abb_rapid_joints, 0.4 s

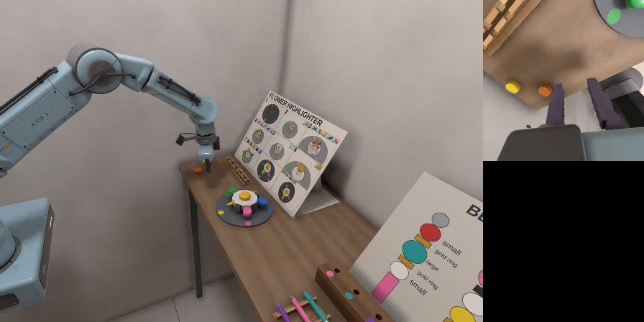R joints -12 51 3 76 -18 56 23, 680 147 80, 8 2 -100, -38 -92 -5, 31. Torso joints 501. Base. Camera 403 -667 596, 38 77 -51, 90 -43 3
MoveAbsJ [-11.9,51.2,2.8,76.2,-18.1,55.9,23.4], vmax, fine, tool0;
g_MoveTo 31.4;
Set_torso [500.8];
Set_base [0.0,0.0,0.0];

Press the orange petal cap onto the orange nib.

MoveAbsJ [-16.5,54.9,8.0,76.5,-24.5,50.2,9.2], vmax, fine, tool0;
